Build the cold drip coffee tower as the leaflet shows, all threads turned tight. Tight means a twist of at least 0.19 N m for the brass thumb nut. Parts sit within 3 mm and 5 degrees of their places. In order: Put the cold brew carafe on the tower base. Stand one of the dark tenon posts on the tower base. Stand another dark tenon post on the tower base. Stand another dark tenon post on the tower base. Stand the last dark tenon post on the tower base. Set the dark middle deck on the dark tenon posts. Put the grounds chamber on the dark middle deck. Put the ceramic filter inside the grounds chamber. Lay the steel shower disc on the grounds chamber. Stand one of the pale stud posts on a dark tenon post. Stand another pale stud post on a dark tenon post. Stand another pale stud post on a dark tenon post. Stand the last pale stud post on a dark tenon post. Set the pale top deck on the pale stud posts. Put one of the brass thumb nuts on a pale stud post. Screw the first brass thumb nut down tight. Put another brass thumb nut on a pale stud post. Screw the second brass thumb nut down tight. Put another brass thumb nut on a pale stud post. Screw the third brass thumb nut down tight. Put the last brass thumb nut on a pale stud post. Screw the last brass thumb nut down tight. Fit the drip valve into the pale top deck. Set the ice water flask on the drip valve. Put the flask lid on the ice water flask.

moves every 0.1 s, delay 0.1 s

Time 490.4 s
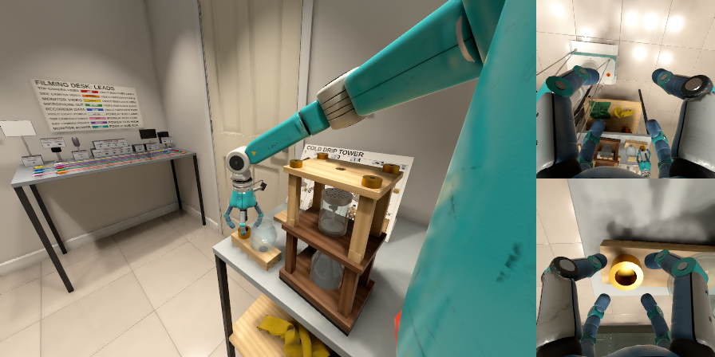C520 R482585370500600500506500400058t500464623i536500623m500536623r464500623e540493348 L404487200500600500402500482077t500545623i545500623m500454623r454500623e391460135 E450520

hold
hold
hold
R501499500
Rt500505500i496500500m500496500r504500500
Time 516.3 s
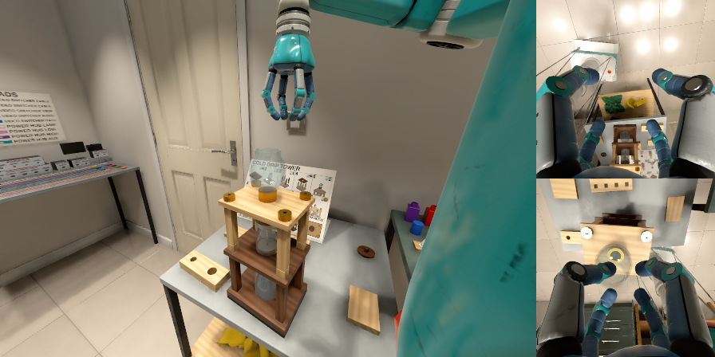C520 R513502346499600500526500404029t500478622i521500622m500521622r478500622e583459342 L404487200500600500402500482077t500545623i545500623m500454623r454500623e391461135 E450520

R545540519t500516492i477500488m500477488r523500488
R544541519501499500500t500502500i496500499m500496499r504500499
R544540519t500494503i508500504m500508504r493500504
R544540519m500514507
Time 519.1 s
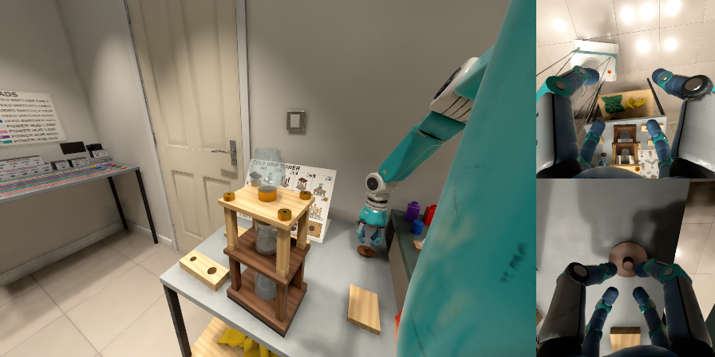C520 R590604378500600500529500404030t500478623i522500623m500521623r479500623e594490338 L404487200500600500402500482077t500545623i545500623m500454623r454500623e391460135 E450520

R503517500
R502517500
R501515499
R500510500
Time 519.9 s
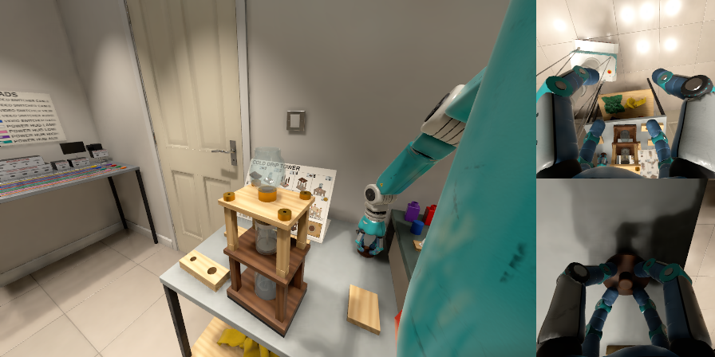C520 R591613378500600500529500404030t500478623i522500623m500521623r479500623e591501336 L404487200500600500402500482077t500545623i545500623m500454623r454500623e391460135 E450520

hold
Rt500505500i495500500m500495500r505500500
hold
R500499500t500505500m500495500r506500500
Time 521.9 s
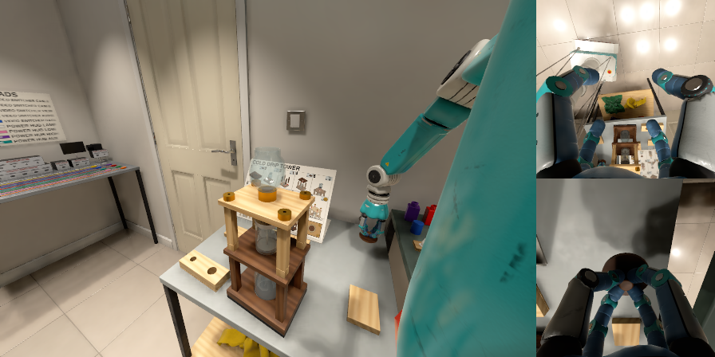C520 R588595377500600500529500404009t500489622i512500622m500511622r490500622e595484337 L404487200499600500402499482077t500545623i545500623m500454623r454500623e391460135 E450520

R468446485499481500500
R464449483500475500500
R462450483500476501500
R460451483499479501500
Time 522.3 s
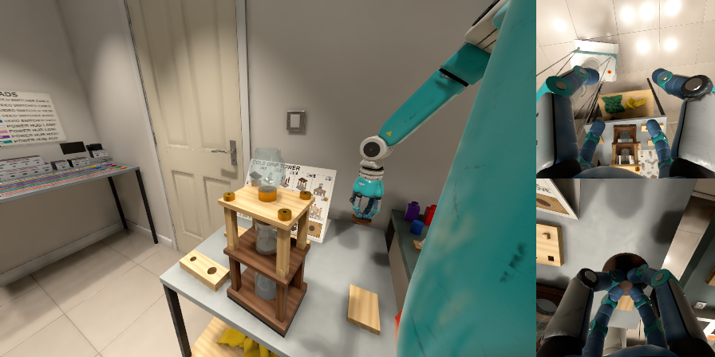C520 R574572371500600501553500416009t500489622i512500622m500511622r490500622e598464334 L404487200499600500402499482077t500545623i545500623m500454623r454500623e391460135 E450520

R460452482499480500500
R460452482500481500500
R460451482500481500500
R460451482499481500500
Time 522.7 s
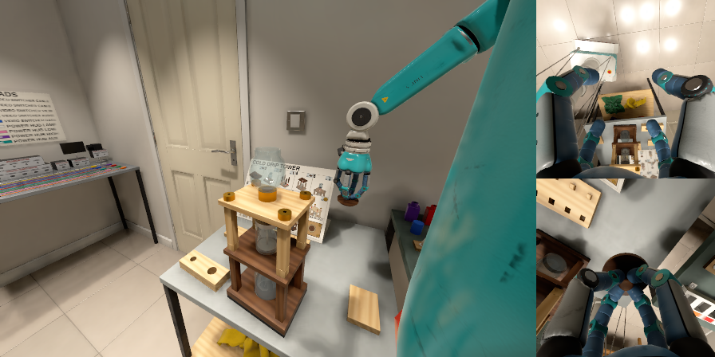C520 R557552364500600501576500435009t500489622i512500622m500511622r490500622e600453329 L404487200499600500402499482077t500545623i545500623m500454623r454500623e391460135 E450520

R461452482499481500500
R461452482499480500500
R461452483500480500500
R460452482500481500500
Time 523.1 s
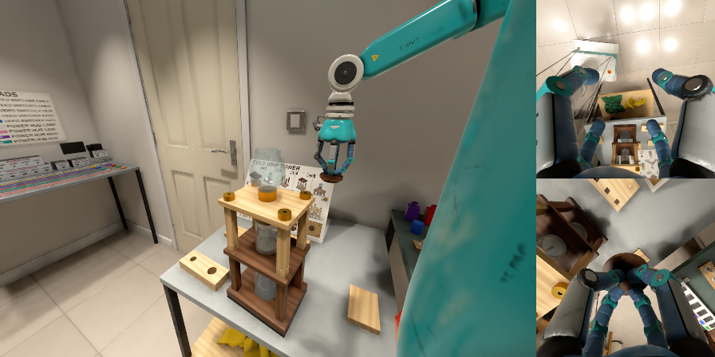C520 R540531356500600500592500460009t500489622i512500622m500511622r490500622e600450328 L404487200499600500402499482077t500545623i545500623m500454623r454500623e391460135 E450520

R460452482499481500500
R460452482499481500500
R460452483500481500500e474510522
R461453482500478500500e467508523
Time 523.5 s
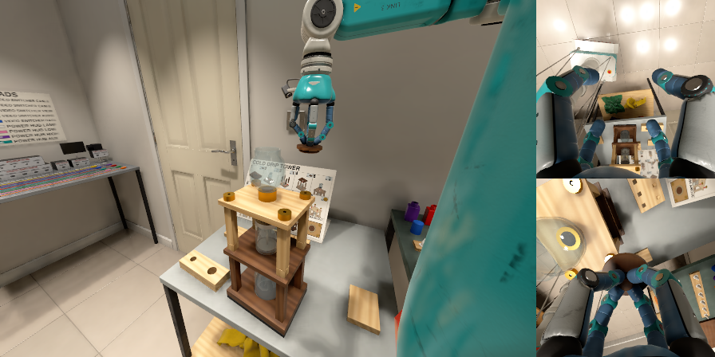C520 R522511349500600500599500487009t500489622i512500622m500511622r490500622e594453334 L404487200499600500402499482077t500545623i545500623m500454623r454500623e391460135 E450520

R460455482500472500500e460507523
R462468483500475500500
R465487484500486500500
R475507488
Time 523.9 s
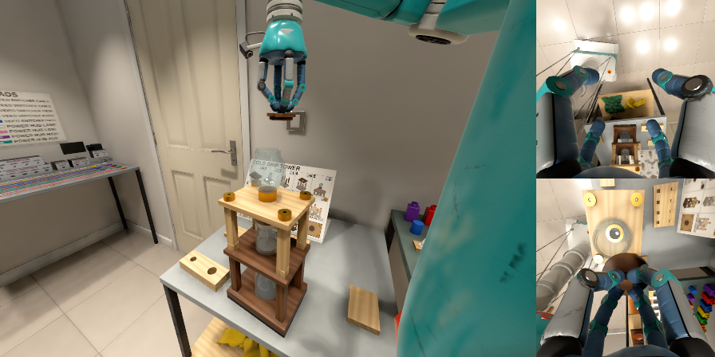C520 R505495342500600500597500522009t500489622i512500622m500511622r490500622e578456343 L404487200499600500402499482077t500545623i545500623m500454623r454500623e391460135 E450520

R489522495
R499527498
R501520499
R500511499
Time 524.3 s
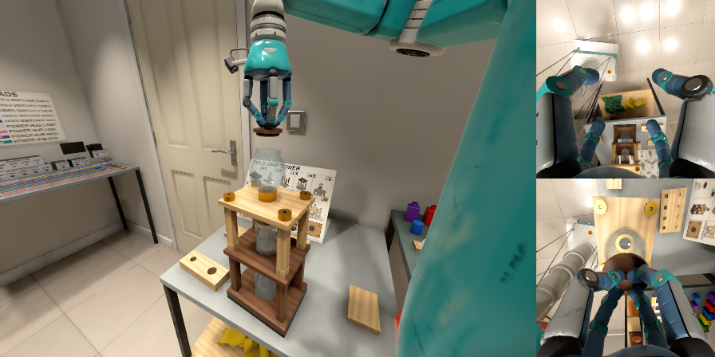C520 R500504340500600500597500523009t500489622i512500622m500511622r490500622e571460346 L404487200499600500402499482077t500545623i545500623m500454623r454500623e391460135 E450520

R500504500
R501500500
hold
hold
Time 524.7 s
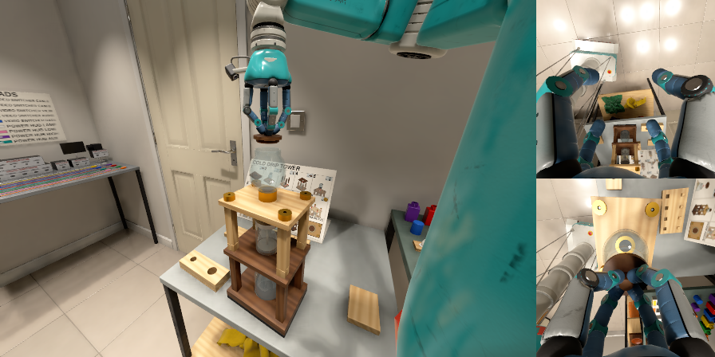C520 R500507340500600500597500523009t500489622i512500622m500511622r490500622e572461347 L404487200500600500402500482077t500545623i545500623m500454623r454500623e391460135 E450520

hold
hold
R500501499
R500504499
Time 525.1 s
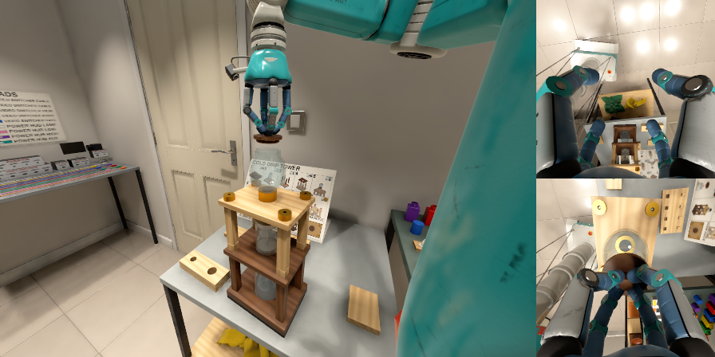C520 R500507340500600500597500523009t500489622i512500622m500511622r490500622e572461347 L404487200500600500402500482077t500545623i545500623m500454623r454500623e391460135 E450520

R500506499
R500506499
R500506499
R501505500
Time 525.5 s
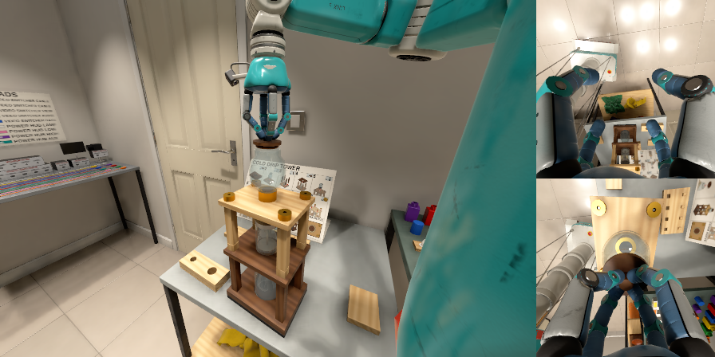C520 R500510340500600500597500523009t500489622i512500622m500511622r490500622e572462347 L404487200500600500402500482077t500545623i545500623m500454623r454500623e391460135 E450520

R501505500
R501505499
hold
hold
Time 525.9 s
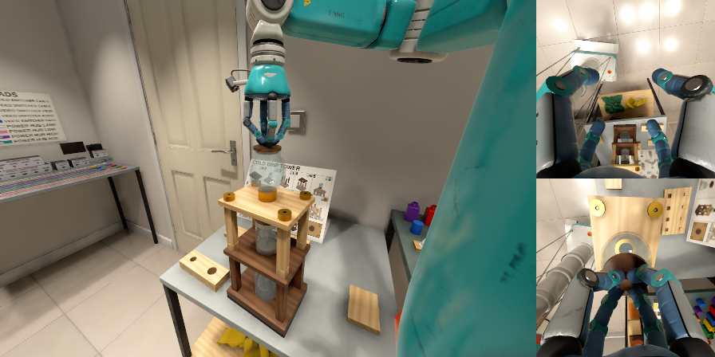C520 R500512340500600500597500523009t500489622i512500622m500511622r490500622e572463347 L404487200500600500402500482077t500545623i545500623m500454623r454500623e391460135 E450520

hold
Rt500523483i468500474m500466471r533500472
Rt500508496i487500494m500486493r513500493
Rt500499500i501500500m500501500r499500500
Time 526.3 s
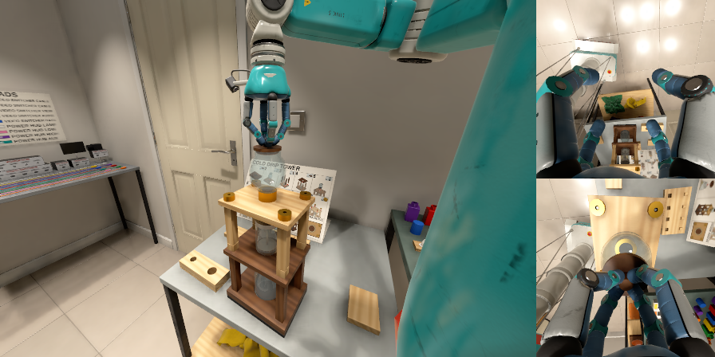C520 R500512340500600500597500523009t500489622i512500622m500511622r489500623e572463347 L404487200500600500402500482077t500545623i545500623m500454623r454500623e391460135 E450520

Rt500498500i502500500m500502500r498500500
Rt500497499i503500499m500503499r497500499
Rt500497499i503500499m500503499r497500499
Rt500493500i506500500m500507500r492500500
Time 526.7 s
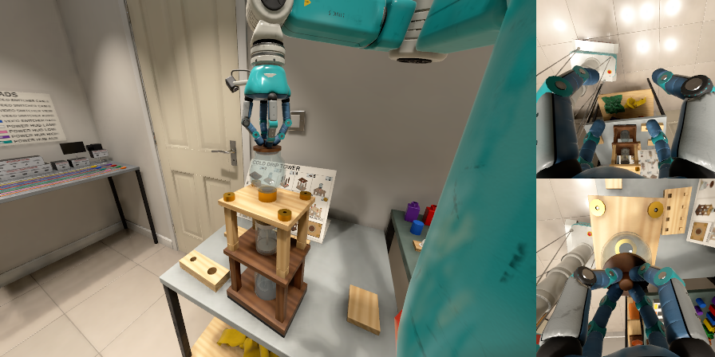C520 R500512340500600500597500523015t500486622i515500622m500514623r487500622e572463347 L404487200500600500402500482077t500545623i545500623m500454623r454500623e391460135 E450520

Rt500495501
Rt500496501i504500501r495500501
hold
R501497500
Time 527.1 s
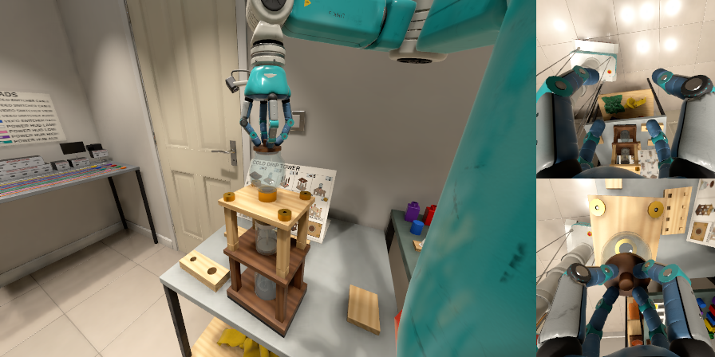C520 R500512340500600500597500523027t500480623i520500623m500520623r480500623e572464347 L404487200500600500402500482077t500545623i545500623m500454623r454500623e391460135 E450520

R504490499
R508482497
R520479493500499500500
R533478489
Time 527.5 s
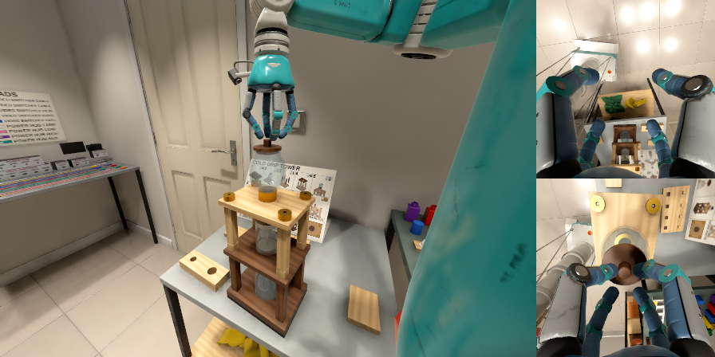C520 R503508339500600500597500523028t500480623i520500623m500521623r480500623e573462346 L404487200500600500402500482077t500545623i545500623m500454623r454500623e391460135 E450520

R545478486
R551479483
R554482482
R554488482
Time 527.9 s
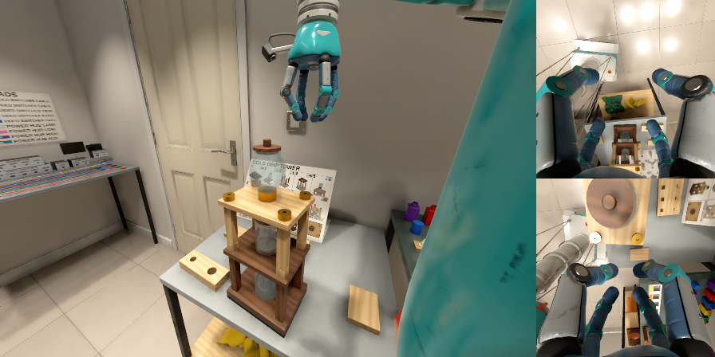C520 R522499333500600500597500524028t500480623i520500623m500521623r480500623e591452336 L404487200500600500402500482077t500545623i545500623m500454623r454500623e391460135 E450520

R548498484e544474441
R540506487e533483448
R527507492e520491464
R516505496499501500500e510491475
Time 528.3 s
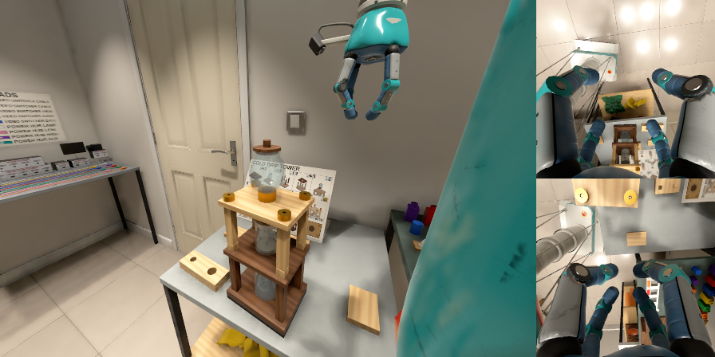C520 R541499326500600500597500524028t500480623i520500623m500521623r480500623e610441311 L404487200500600500402500482077t500545623i545500623m500454623r454500623e391461135 E450520

R511504497e500475470
R509503498501500500500e491464468
Re491476481
hold
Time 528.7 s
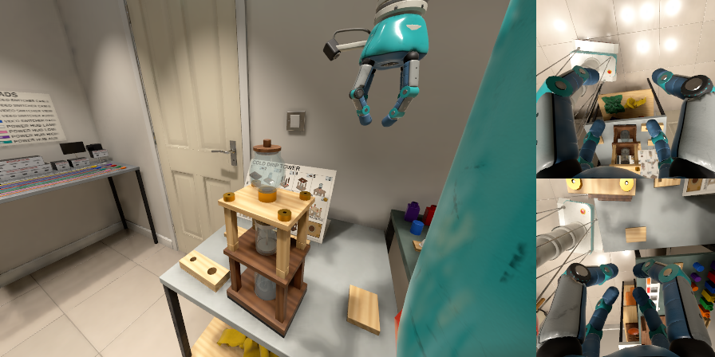C520 R545501325500600500597500524028t500480623i520500623m500521623r480500623e611431299 L404487200499600500402500482077t500545623i545500623m500454623r454500623e391461135 E450520

hold
hold
hold
hold
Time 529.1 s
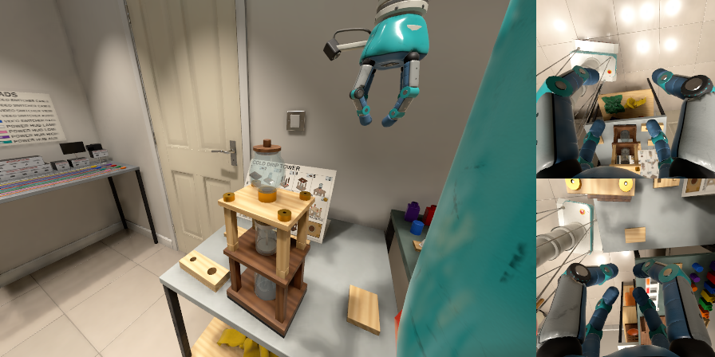C520 R545501325500600500597500524028t500480623i520500623m500521623r480500623e610429297 L404487200500600500402499482077t500545623i545500623m500454623r454500623e391461135 E450520

hold
hold
hold
hold
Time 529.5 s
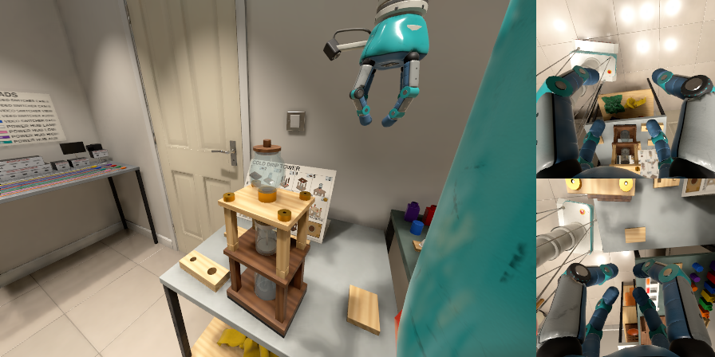C520 R545501325500600500597500524028t500480623i520500623m500521623r480500623e610429297 L404487200499600500402499482077t500545623i545500623m500454623r454500623e391460135 E450520

hold
hold
hold
hold
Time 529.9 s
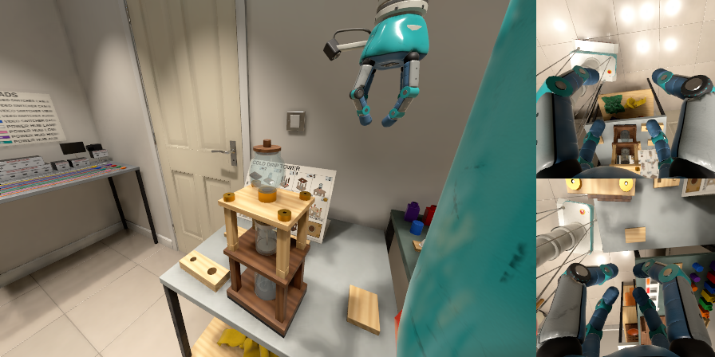C520 R545501325500600500597500524028t500480623i520500623m500521623r480500623e610429297 L404487200499600500402499482077t500545623i545500623m500454623r454500623e391460135 E450520

hold
hold
hold
hold
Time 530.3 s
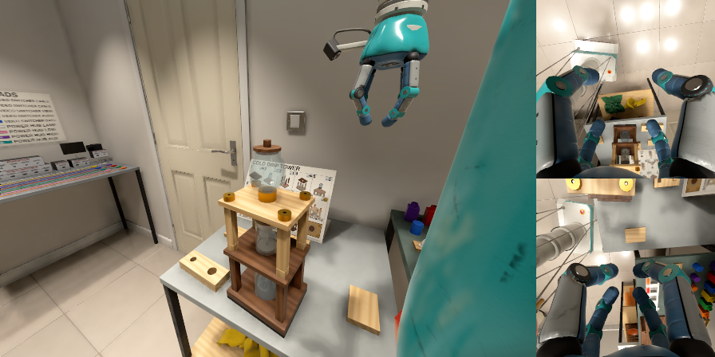C520 R545501325500600500597500524028t500480623i520500623m500521623r480500623e610429297 L404487200500600500402500482077t500545623i545500623m500454623r454500623e391460135 E450520

done
